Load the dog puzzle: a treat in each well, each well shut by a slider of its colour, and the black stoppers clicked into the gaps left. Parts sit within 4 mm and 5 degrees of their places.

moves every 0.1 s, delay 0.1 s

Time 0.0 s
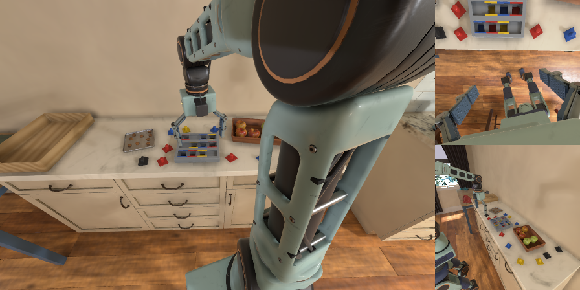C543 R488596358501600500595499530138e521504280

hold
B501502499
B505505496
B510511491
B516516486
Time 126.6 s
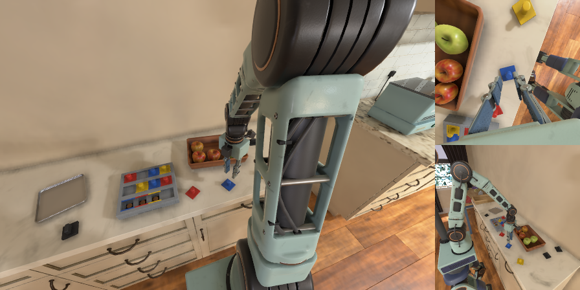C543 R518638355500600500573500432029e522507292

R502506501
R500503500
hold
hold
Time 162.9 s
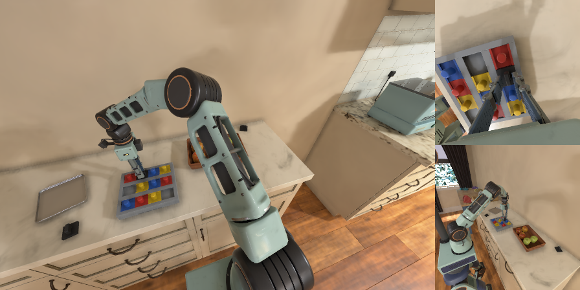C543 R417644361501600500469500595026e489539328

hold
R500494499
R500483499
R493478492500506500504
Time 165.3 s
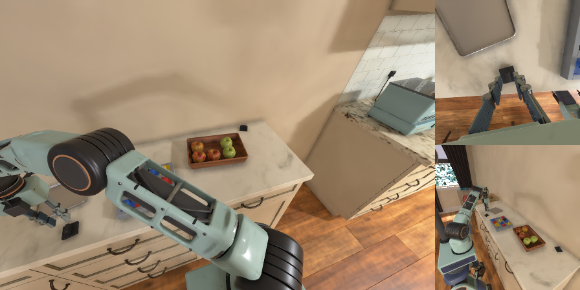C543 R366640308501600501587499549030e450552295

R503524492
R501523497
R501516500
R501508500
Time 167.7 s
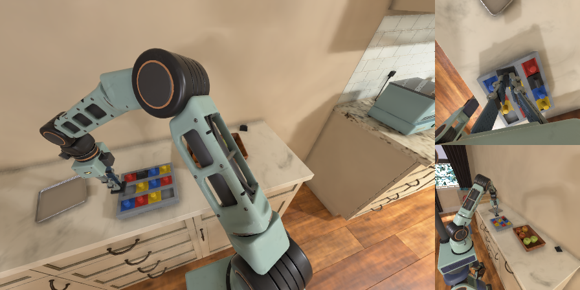C543 R407633339498599510479490597011e484527312

R507510507501493499500
R502507502
R500503500
R500501500500500500500
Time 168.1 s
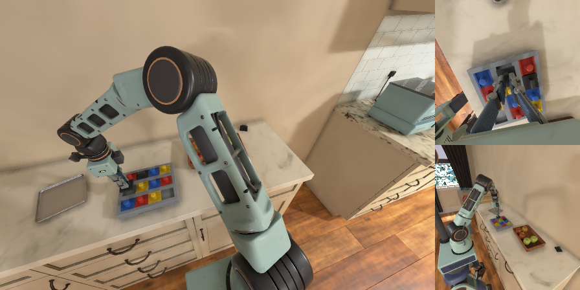C543 R410636341498599511469489594011e487527314

R500500500
hold
R500501500
R500506500
R500511500500500501500
R500512500
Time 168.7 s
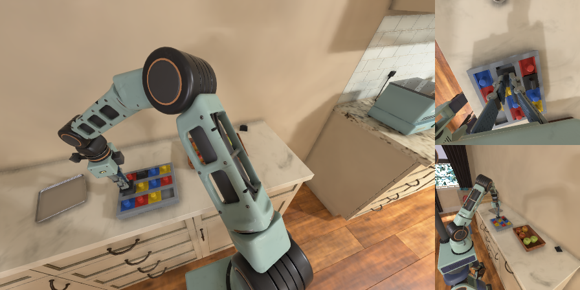C543 R410638341498599511469489594011e487528315

R500511500
R500508499
R500505498
R500505498497500499500
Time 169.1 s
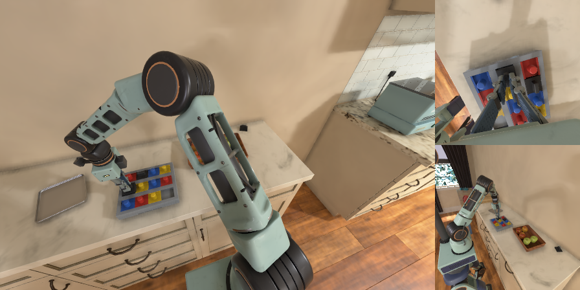C543 R410642341497599511469489594011e486529315

R500507499494500498500
R499509502493500498500
R499511502494500499500
R500510501496500500500
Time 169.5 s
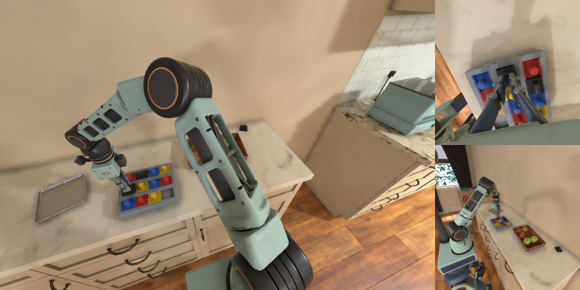C543 R409642342500600504469496595011e484533319

hold
hold
R500500500
R500492500500500501500
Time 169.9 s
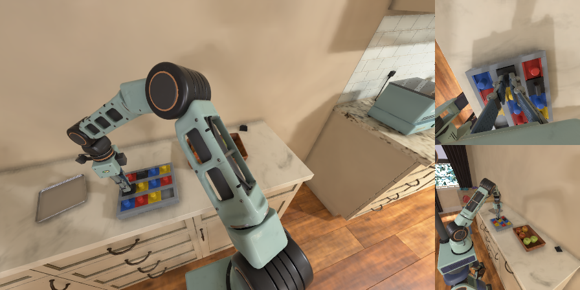C543 R409643342501600501469499595011e484534320

R501485499504500502500
R501482497509500503500
R499488498509500503500
R499494499506500501500
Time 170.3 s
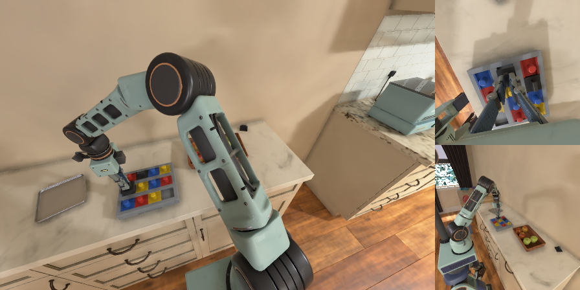C543 R410638341498600507469492595011e487529316

hold
hold
hold
R500506500500500501500
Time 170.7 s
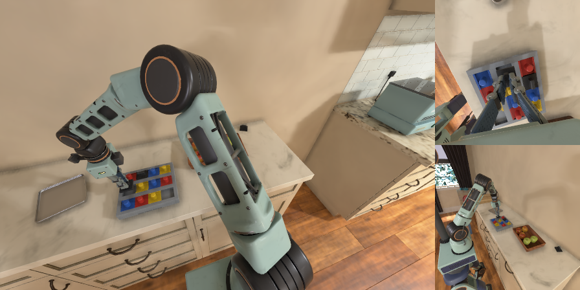C543 R410636341497599513469487594011e487527313

R500512500
R500513500
R500511499
R501507499
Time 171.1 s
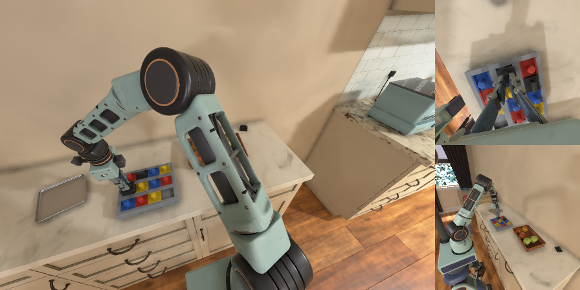C543 R409641341496599513469487594011e486528314

R501505498
R500504500497500499500
R499505501493500498500
R499507502491500498500
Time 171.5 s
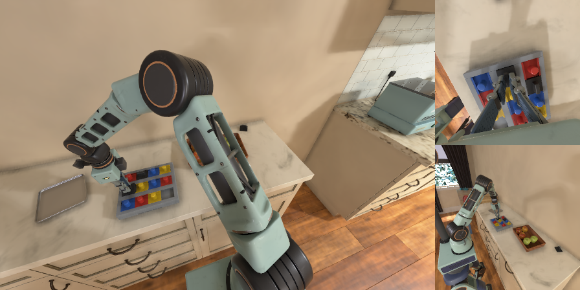C543 R409643341497599510469490594011e485531317

R499506502492500498500
R500503501
hold
R500501500500500500500
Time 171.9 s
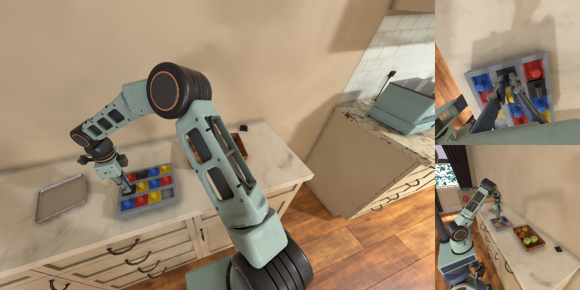C543 R409645342499600501469499595011e484534320

hold
R500502500
R500505500
R500508500
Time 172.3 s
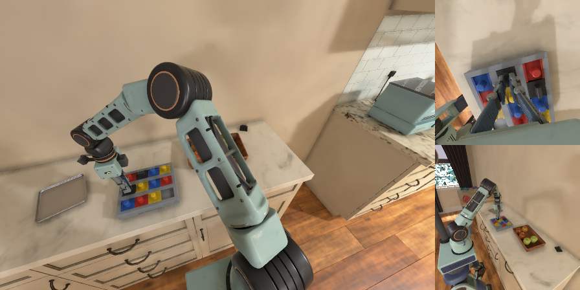C543 R409645342499600500469499595011e484535321

R500511500500500499500
R500514500
R500514500
hold
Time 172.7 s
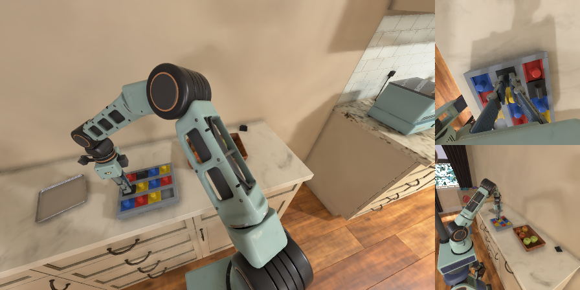C543 R408645342499600501469499595011e483535321

R500509500
R500504499
R500500499
R500498499e500501501
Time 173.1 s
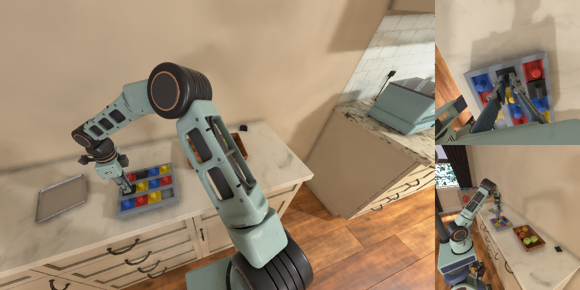C543 R409645342499600500469499595011e485534320

R500497499e500501502
hold
hold
hold
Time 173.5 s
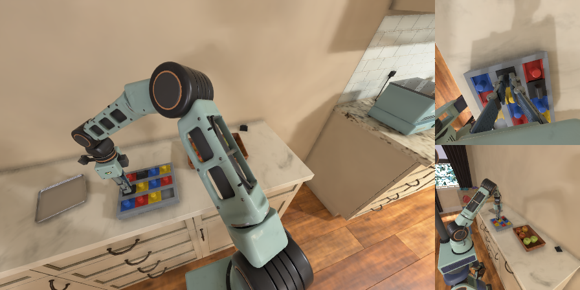C543 R409645342499600500469499595011e485535321

R500497499501500499515
hold
hold
R500500501500500499500
hold
